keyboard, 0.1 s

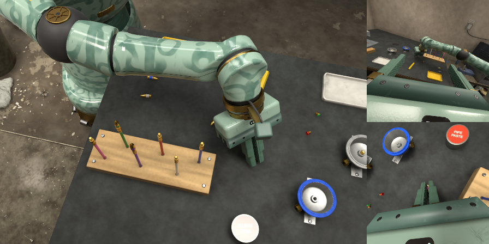R 142 611 192, 26 84 -47, -88 1 -47, 7. L 151 386 624, -18 10 -98, -98 -6 18, 110. Camera 627, 0 92 40, 100 0 0

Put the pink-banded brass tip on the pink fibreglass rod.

R> x3
